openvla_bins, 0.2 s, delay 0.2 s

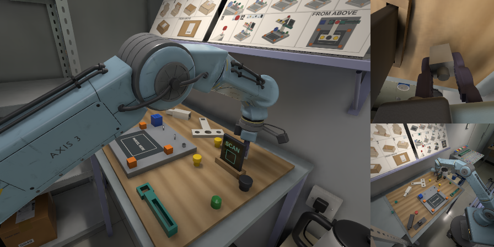R 190 90 588, -5 89 45, 39 -39 83, 25. Camera 392, 5 -89 -44

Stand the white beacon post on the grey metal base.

107 113 140 127 143 135 0
